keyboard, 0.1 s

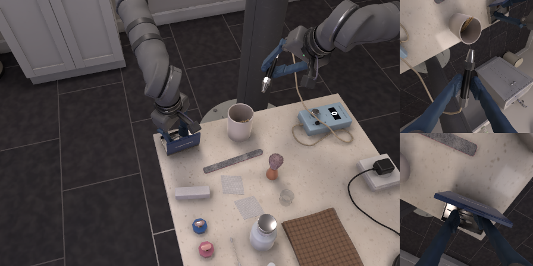R -78 830 602, 7 99 9, -60 11 -79, 28. L 173 650 693, -43 81 40, -83 -53 17, 17. Camera 1611, -2 80 60, 100 2 0

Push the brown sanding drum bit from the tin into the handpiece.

L> x17
